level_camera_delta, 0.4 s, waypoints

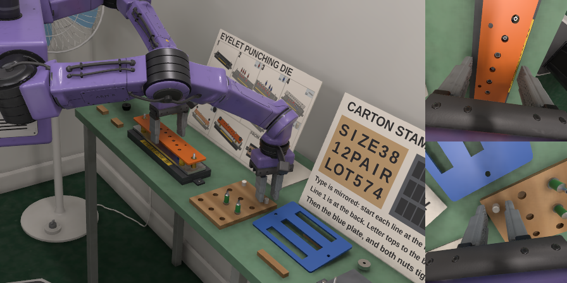R 200 865 1301, 0 100 0, -94 0 -34, 30. L -58 834 1516, 0 100 0, -82 0 -58, 72. Base. Camera 902, 4 49 87, 100 -8 0

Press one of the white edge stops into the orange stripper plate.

R501509500500500500477 L499481506500497500500 B500500500
